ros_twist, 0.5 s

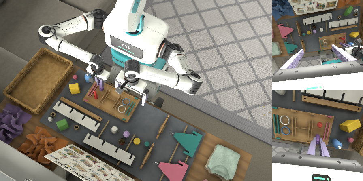R 305 -91 100, 0 0 -100, 3 -100 0, 14. L 404 177 389, 0 0 -100, 0 -100 0, 128. Base. Camera 904 443 1583, -40 -20 -89, -49 87 3

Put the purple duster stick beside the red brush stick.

right_twist: {linear: {x: 0.000, y: 0.000, z: -0.002}, angular: {x: 0.00, y: 0.00, z: 0.00}}
right_gripper: {position: 0.029}
left_twist: {linear: {x: 0.000, y: 0.000, z: 0.000}, angular: {x: 0.00, y: 0.00, z: 0.00}}
left_gripper: {position: 0.128}
cmd_vel: {linear: {x: 0.000, y: 0.000}, angular: {z: 0.000}}
